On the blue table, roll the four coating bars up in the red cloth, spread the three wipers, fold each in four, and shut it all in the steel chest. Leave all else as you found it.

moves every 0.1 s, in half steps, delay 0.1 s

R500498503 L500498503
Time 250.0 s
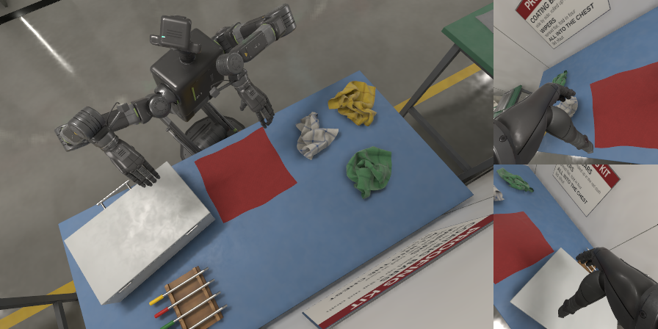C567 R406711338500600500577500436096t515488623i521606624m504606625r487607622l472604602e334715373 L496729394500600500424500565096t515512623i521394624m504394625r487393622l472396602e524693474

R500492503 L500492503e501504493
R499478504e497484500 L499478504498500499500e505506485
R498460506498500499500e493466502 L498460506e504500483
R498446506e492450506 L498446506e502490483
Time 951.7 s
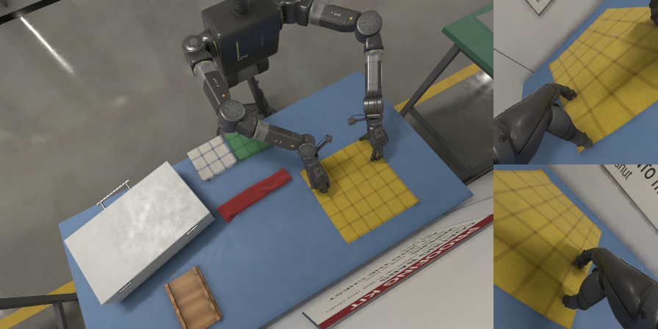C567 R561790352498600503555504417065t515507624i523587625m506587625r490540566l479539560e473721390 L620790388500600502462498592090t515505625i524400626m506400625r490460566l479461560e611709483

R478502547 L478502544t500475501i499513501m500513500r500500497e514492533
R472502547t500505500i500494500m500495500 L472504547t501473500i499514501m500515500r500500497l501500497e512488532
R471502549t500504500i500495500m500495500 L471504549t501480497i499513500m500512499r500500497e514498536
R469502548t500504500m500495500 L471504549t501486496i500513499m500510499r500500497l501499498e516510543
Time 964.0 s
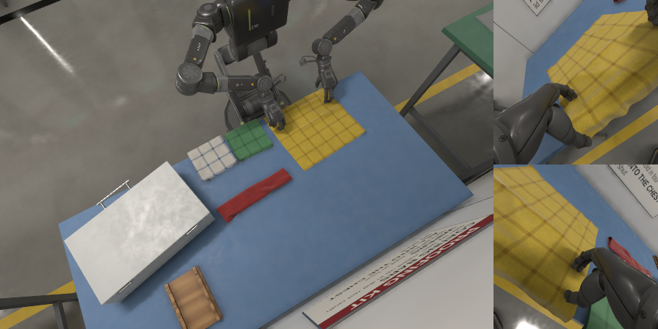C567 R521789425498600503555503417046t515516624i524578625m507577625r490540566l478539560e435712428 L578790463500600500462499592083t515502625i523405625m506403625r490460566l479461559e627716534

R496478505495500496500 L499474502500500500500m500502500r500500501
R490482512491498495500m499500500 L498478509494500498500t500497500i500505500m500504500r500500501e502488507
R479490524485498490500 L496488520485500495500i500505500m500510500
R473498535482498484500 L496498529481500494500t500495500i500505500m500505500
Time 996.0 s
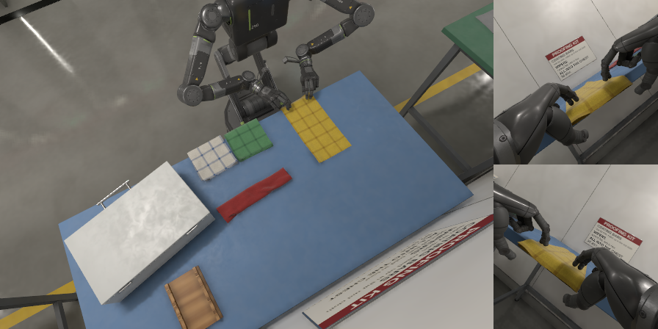C567 R531795449558570459551429451061t515509624i524585625m506585625r490541566l478539560e424756443 L560796464503570429487571570061t515491624i524415625m506415625r490460566l479461560e623743537

hold
R507498492t500498500i500502500m500502500 L504498493t500502500i500498500m500498500
R512498484 L509498484e502502507
R515498479 L511498478e502504510
R515498479 L511498478e502504510
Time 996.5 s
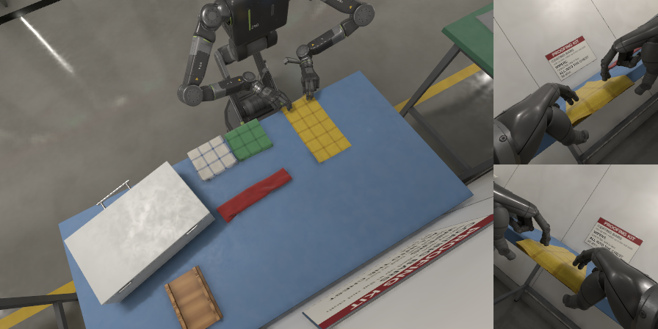C567 R533795446558570459551429451064t515507624i524586625m506587625r490541566l478539560e425756442 L561796462503570429487571570065t515493624i524413625m506413625r490460566l479461560e623744538

R514498481 L511498478
R512498484t500503500i500497500m500497500 L510498482t500496500i500503500m500503500
R505496491t501505500i500498500m500498500l501500499 L505496491t501495500i500502500m500502500
R499494502t501512500i500495500m500495500r500500498l501500498 L499494502t501488500i499506500m500505500r500499498l500500498
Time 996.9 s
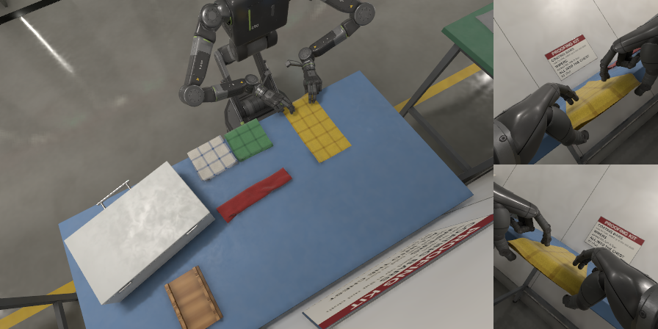C567 R536795442558571459551430451062t515508624i524585625m506585625r490541566l478539560e426755442 L563796458503570429487571570062t515491624i524414625m506415625r490460566l479461560e623743538

R493494508t500503500i500499500m500499500r500499500l501500500 L495494509t500498500i500501500m500501500r500499500l500501500
R495492509t500510500i500496500m500496500r500500499l500500499 L496492510t500491500i500504500m500504500r500500499l500500499
R495490509t501518498i499491500m500492499r500500497l500500498e500494497 L496492510t501482498i500508500m500508499r500500498l500499498
R493492508t501522497i499489499m500490498 L496494510t501479497i499511499m500510498r500500497l501500497
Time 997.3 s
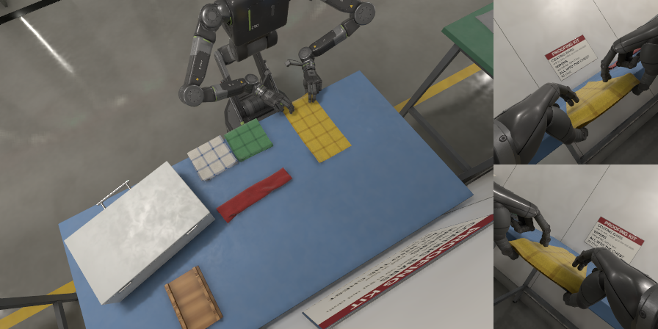C567 R535794444558570459551429451052t515514624i524581625m506582625r490540565l479539559e426755442 L563795459503570429487571570052t515485624i524419625m506419625r490460565l479461559e623743539

R493494508t500514498r500500497l500500497 L496494510t500487498m500507499r500500497l501500498
R493494508t499496500i501499500m500500501r500500503l500500503 L498494509t499506501i500501500m500500501r500500503l500500503
R496494505i501497501m500498502l500500503 L498494506i501503501m500502502
R496496505 L498494506t499509501m500503501l500500503
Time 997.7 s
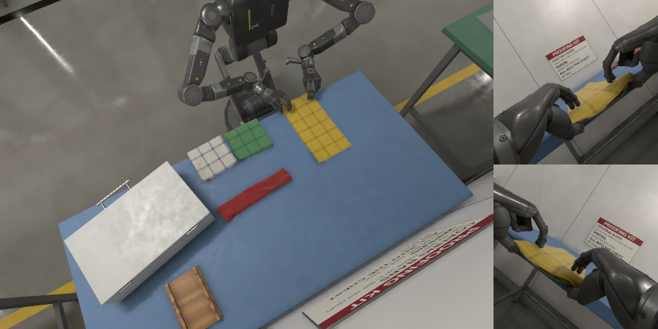C567 R533793446558570459551429451036t516523624i523573625m506575624r490540564l479539558e425755442 L562794461503570429487571570036t516477624i523427625m506426625r490460564l479461558e624743540

R495496506m500496500 L496494507m500505500
R495494506t500504500m500499499 L498494509t500493499m500501499
R495494506t501514499i499495499m500496499r500500498l500500499 L499494507t501484498i499504499m500504499r500500498l500500498
R496494505t500504501i500497500m500496501r500500501l501500500 L498494506t500496500i500503500m500504500r500500501l501500500
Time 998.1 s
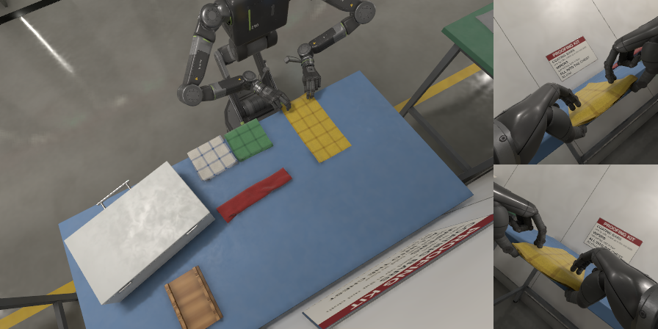C567 R532792446558570459551429451035t515520624i524569626m506571625r490540566l479539559e424755442 L562793463503570429487571570033t515479624i524431625m506430625r490460566l479461560e624743541

R496494505t499505501i500495500m500495501r500500501 L499494504t500496501i500505500r500500501
R497494503i501496500m500496500l500500501 L499494504m500504500l500500501
R499494502t500505500i500496500m500495500 L500494503i500504500m500504500
R499494502t500503499i500499500m500498500 L500494503t500496500m500504500
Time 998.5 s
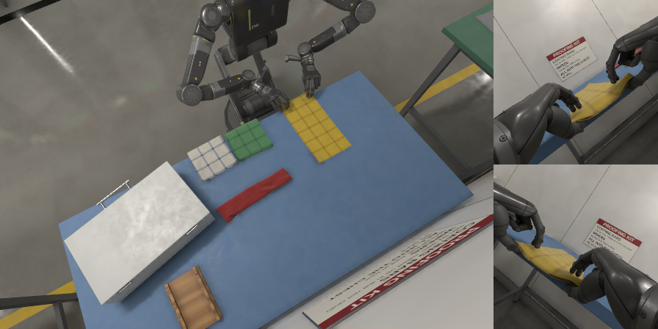C567 R532791447558571459551429451022t515527625i524563625m506565625r490540566l479539560e424754442 L561792464503570429487571570022t515472624i524436625m506435625r490460566l479461560e624743541

R499494502t501511497i499495499m500495498r500500498l500500498 L500494503t500493498i500504499m500502499r500500499l500500499
R499494502t500505500i500497500m500496500r500500499l501500500 Lt500498500i500502500m500501500r500500499l501500500
R497496500i500496500m500496500 L499496502t500497500i500504500m500504500r500501500
R497496500t499500501i500497500m500497501r500500501l500500501 L500496503m500503501r500500501
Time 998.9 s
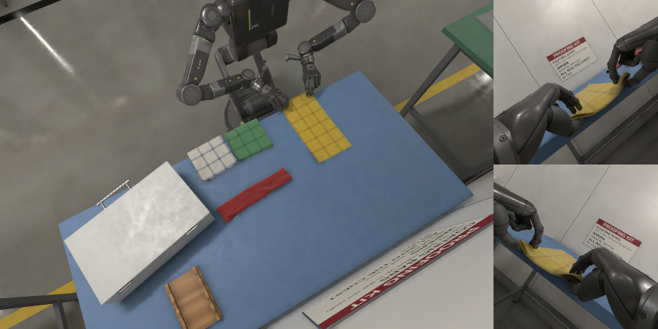C567 R532790447558570459551429451010t515535624i523559625m506560625r490540565l479539559e423754442 L562791464503570429487571570014t515468624i524439625m506438625r490460566l479461560e624743542

Rt500503500i500495500m500495500 L500496503t500496500i500505500m500504500
R499496502t500504500m500495500 L500496503t499496500i500504500m500504500
R499496502t500504500i500495500m500495500 Li500505500m500505500
R499496502t500504500i500495500m500495500 Lt500496500i500505500m500504500
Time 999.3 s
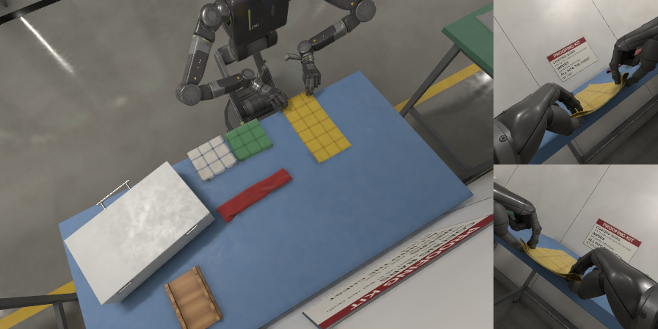C567 R531790447558570459551429451003t515537624i524555626m506555625r490540566l479539560e423754442 L562790464503570429487571570005t515464624i524445625m506444625r490460566l479461560e625742542

R499496502t500505500i500494500m500494500 L499496502t500496500i500505500m500505500
Rt500507499i500493498m500493499 Lt500496500i500505499m500505500
Rt501509497i498494498m499494497 L502496501t500495500i500506499m500505500
Rt502521492i497490496m498489494r500500498l500500498 Lt500493500m500506500
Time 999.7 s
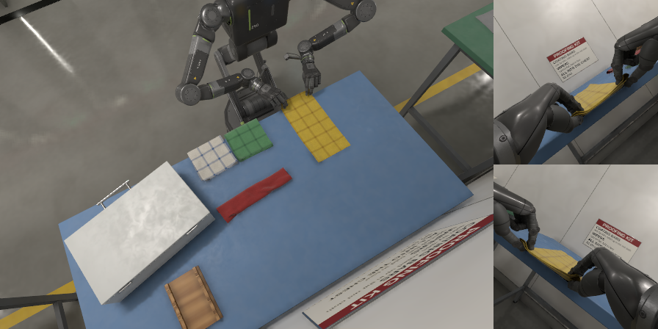C567 R531790448558570459551429451000t515536626i525549625m507552627r490540566l479539560e423754442 L561790465503570429487571570000t515462625i525449626m506448626r490460566l479461560e625742542

Rt503532487i495487494m498484491r500500497l501500497 Lt500491498i498505499m500504498r500500499
Rt504534485i495485493m498483490r500500497 Lt501479492i496510496m499510494r500500497l500500498
Rr500500497l501501497 Lt503469486i494516493m498515491l500500497
Rt505534485r500500497 Lt503466484i494517492m497516490r500500497
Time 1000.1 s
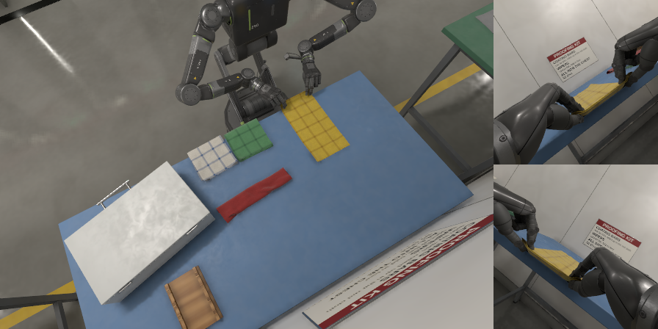C567 R531790448558570459551429451000t514537625i522549625m507552627r490540563l479539557e423754442 L562790465503570429487571570000t515462626i525450625m507449626r490460565l479461559e625742542

R497498500m497483490r500500497l500500498 Li494515493m497516491r500500497l501500497
Ri495485493r500500497l500500498 Lr500500497
Rl500500498 Li495517492r500500497l501500498
Rr500501497l500501498 Lr500500497l500500498
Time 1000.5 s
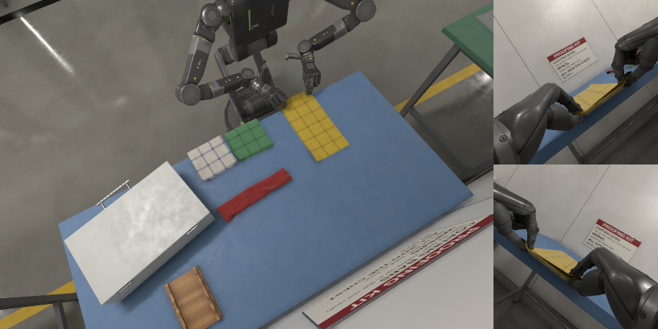C567 R531790448558570459551429451000t515537625i525549625m507553627r490540559l479540554e423754442 L562790465503570429487571569000t515461626i522449626m507450626r490460561l479461555e625742542

Rl500501498 Ll500500498
Li493516493r500499497l500500498
R501492496502498501500r499501499l500501499 L503492497503500500500i492515493l500499498e504488493
R506478487505498504500 L506478490507500501500e508474494
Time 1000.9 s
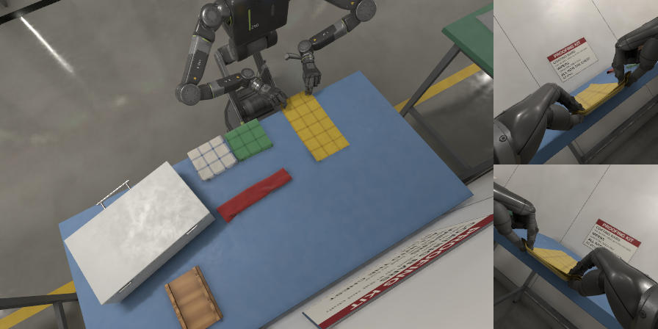C567 R531790448558571460551430451000t515537625i526548625m507553627r490541557l478541552e422753442 L562790465503570429487571570000t516462626i525450626m508450626r491460558l479461553e625741542

R510464479508498507500r499501499 L510466479510502504500r499499499l500499499e511460496
R510458477509500508500r500502499 L511460478512502505500l500499499
R510460477511500509500e504458477 L514460478512502505500r499498499
R511460475513500509500e507456477 L514458478515500505500l500499499
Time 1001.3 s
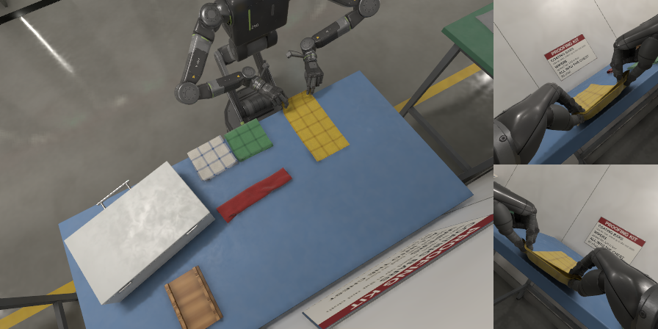C567 R533783444555575464555435448000t515537625i526548625m507553627r490543556l478542551e423747438 L563784461500575434486565575000t516462626i527452625m507451626r490459556l478459551e627733542

R512458474513500509500e507452477 L514458475516500506500
R512458474512500510500 L515458473516500506500
R512460474512500510500 L515458473516500506500
R514460472513500509500 L516460472515500505500
